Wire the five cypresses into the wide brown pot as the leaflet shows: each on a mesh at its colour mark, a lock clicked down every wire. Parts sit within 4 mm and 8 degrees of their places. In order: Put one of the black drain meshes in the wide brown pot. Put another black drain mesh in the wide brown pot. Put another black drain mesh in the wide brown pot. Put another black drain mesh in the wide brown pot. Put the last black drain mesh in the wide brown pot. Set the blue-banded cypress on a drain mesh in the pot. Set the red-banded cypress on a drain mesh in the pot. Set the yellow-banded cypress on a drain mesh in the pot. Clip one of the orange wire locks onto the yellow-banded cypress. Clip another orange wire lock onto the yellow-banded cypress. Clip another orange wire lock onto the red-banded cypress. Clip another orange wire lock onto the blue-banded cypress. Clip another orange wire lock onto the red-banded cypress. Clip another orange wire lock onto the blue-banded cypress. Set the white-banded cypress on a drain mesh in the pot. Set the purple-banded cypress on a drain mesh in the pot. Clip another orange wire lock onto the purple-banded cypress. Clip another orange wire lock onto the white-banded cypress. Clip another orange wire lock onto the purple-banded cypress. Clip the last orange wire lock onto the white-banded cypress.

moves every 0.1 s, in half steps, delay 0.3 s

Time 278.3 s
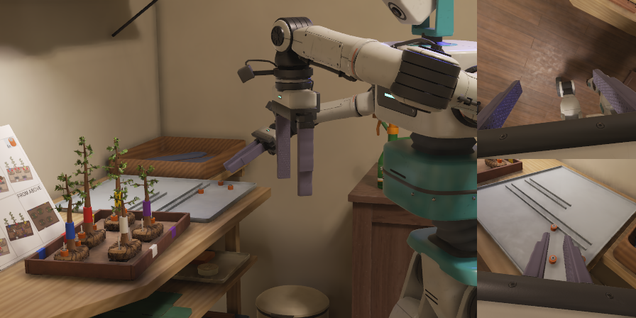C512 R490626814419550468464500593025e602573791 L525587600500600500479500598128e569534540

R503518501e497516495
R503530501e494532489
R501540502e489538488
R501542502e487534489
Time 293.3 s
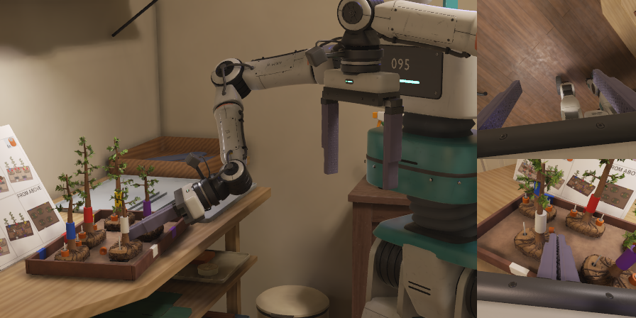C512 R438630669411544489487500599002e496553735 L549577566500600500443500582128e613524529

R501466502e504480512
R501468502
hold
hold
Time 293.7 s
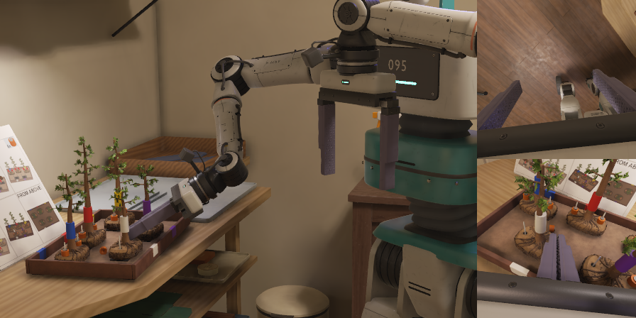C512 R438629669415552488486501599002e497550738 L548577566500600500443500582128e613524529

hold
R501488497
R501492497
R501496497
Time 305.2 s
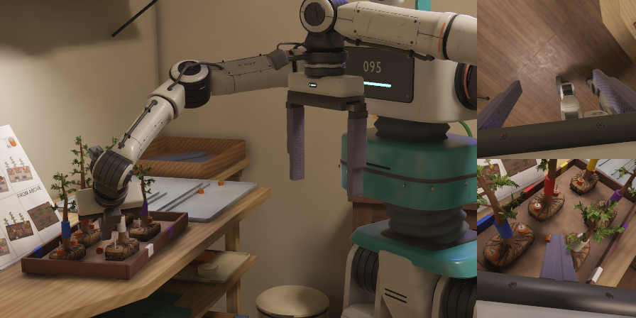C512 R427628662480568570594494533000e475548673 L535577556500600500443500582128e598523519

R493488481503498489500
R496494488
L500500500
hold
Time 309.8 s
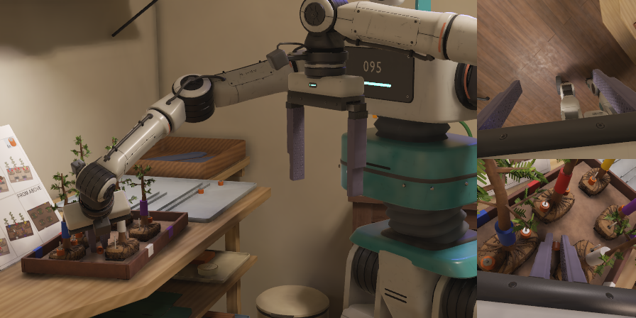C512 R422636668485570570592484536014e476556671 L534577556500600500443500582128e598523519

R503480485e499484489
R504474478
R509468470
R513462464
R517460455
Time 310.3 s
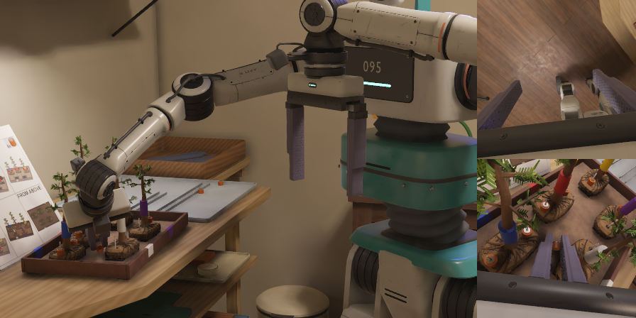C512 R422633666485570570592484536014e476554670 L534577556500600500443500582128e598523519

R521458449
R530458444
R537462445500498500500
R550468456497494506500e494466505
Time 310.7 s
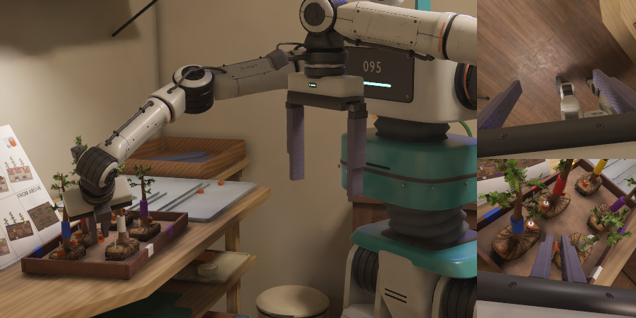C512 R425625658485570570592484536014e477550666 L534577556500600500443500582128e598523519

R561476475495492512500e485456537
R566486502494490514500e481462555 Le498500501
R567494521492488515500e482470566 Le498500501
R562498547495488512500e484476574
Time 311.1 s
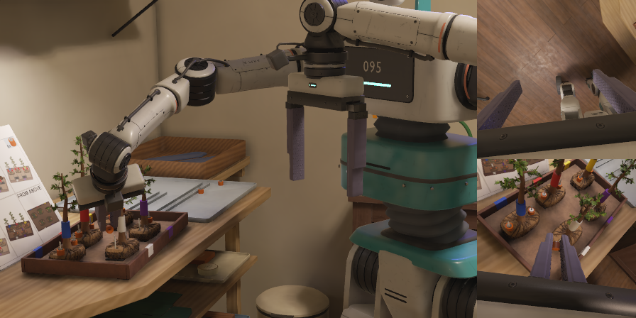C512 R433617646482570569591486538014e478544663 L534577556500600500443500582128e598523519

R555500571497488506500
R546502589499488503500
R540502599500490500500
R534502604502490499500
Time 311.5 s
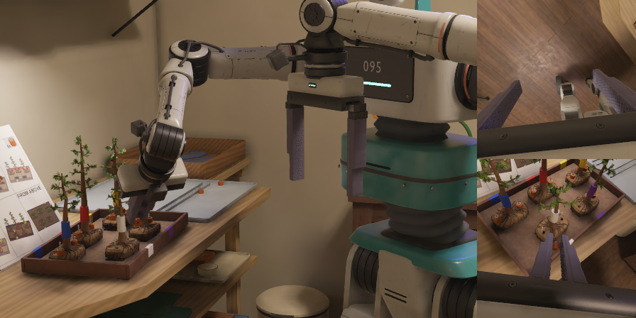C512 R447615650467571563588499548014e474537677 L534577556500600500443500582128e598523519

R527504605502490499500e512494602
R524506607502490499500e521496606
R521504606502492499500e530498611
R520506604502492499500e542510616
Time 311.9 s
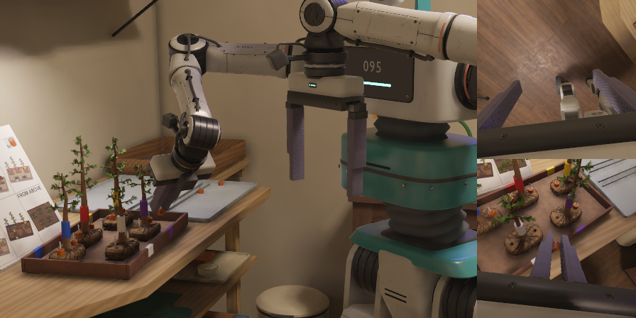C512 R456615671460571558583501556014e473535699 L534577556500600500443500582128e598523519

R522508603502490499500e561534626
R520510604502492499500e585544634 Le502502499
R516510604500494500500e605536626
R510512607
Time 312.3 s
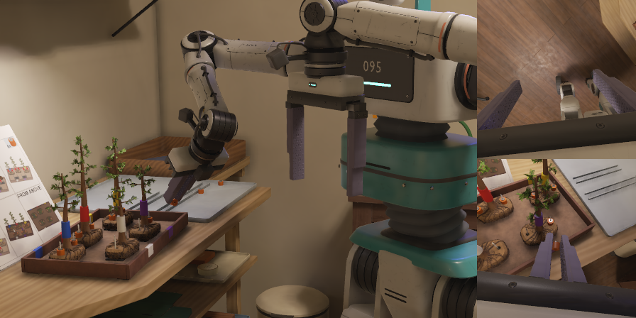C512 R461616694456571555578500562014e480535724 L534577556500600500443500582128e598523519

R506514607501498502500e621510595
R506518607503498501500
R506518607503498501500
R505520601500498500500
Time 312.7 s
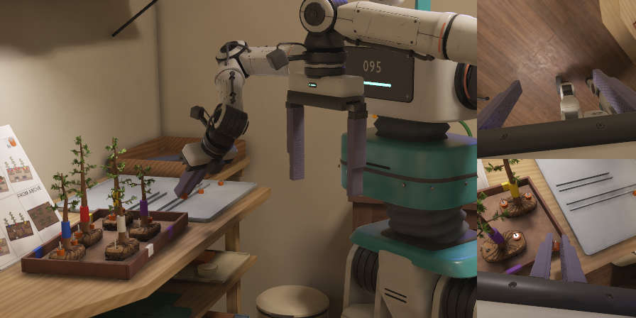C512 R465618718453571552575500566014e502543752 L534577556500600500443500582128e598523519

R505522597498498501500
R501528576
R498534548500498500500
R497532524
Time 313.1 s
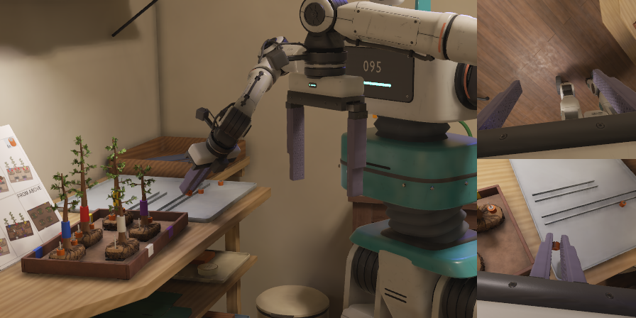C512 R466622741452571552574500568014e529541766 L534577556500600500443500582128e598523519

R496524509
R499514503
hold
hold
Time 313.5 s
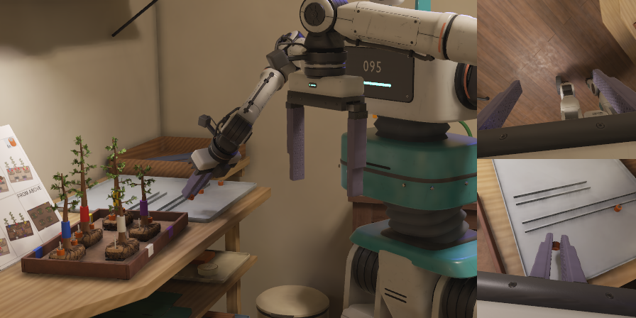C512 R465629753451570551573500569014e536539767 L534577556500600500443500582128e598523519

R499508498
R499518498
R499526498e466498491
R499528498e458492488
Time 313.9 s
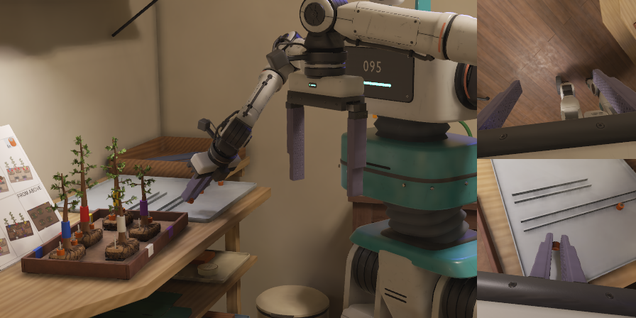C512 R465631754451571551573500569014e535539767 L534577556500600500443500582128e598523519

R500520500500500500500e471492492
R500510500e481492494
R500504500e489496497
R500502500
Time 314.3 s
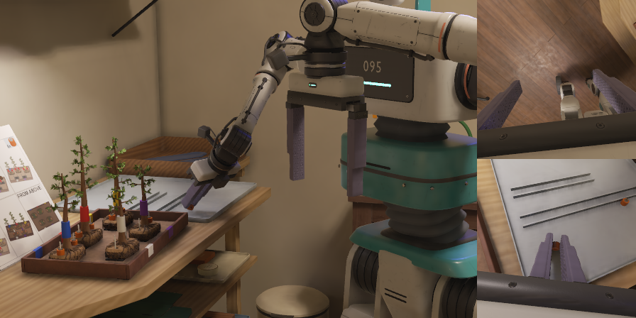C512 R465636753451570552573500569014e529538765 L534577556500600500443500582128e598523519

hold
hold
R500500500500500500512
hold
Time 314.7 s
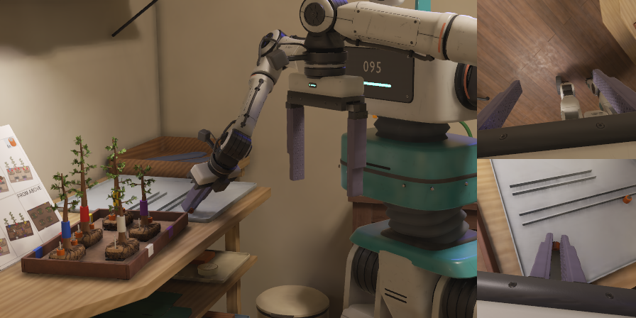C512 R465637753451570552573500569014e526538765 L534577556500600500443500582128e598524519

hold
hold
hold
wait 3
R504490498495500494500
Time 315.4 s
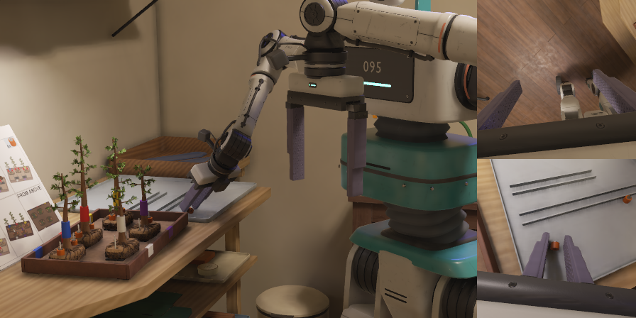C512 R465638753451570552573500569026e526538765 L534577556500600500443500582128e598524519

R505480497487498489500
R504484495482498482500
R504492495476498476500
R503496496474496475500
R501494497474496475500
